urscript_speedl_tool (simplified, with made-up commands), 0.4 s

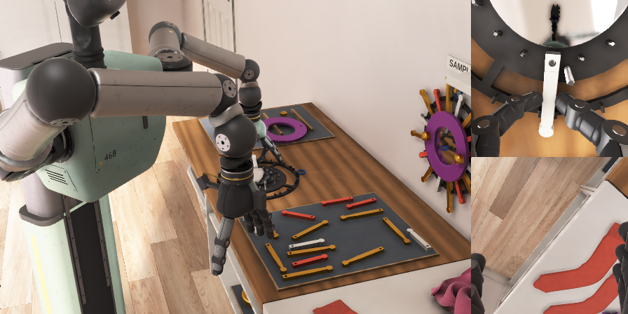R -20 671 994, 0 100 0, 56 0 83, 126, tips 0 -75 145, 23 74 147, 0 74 147, -23 74 147. L 24 915 1876, 3 100 1, -100 3 -7, 11, tips 0 15 145, 23 -85 142, 0 -14 147, -23 -85 142. Base. Camera 939, -2 43 90, 100 4 0

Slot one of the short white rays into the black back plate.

right: speedl(in_tool([0.000, 0.000, 0.000, 0.00, 0.00, 0.00]), a=5)
right: rq_move(0)
right: set_thumb([0.000, 0.000, 0.000])
right: set_index([0.000, 0.000, 0.000])
right: set_middle([0.000, 0.000, 0.000])
right: set_ring([0.000, 0.000, 0.000])
left: speedl(in_tool([0.008, -0.002, -0.045, -0.01, 0.01, 0.03]), a=5)
left: rq_move(202)
left: set_thumb([0.000, 0.024, 0.001])
left: set_index([0.000, -0.019, -0.013])
left: set_middle([0.000, -0.023, 0.001])
left: set_ring([0.000, -0.019, -0.013])
set_base([0.000, 0.000, 0.000])
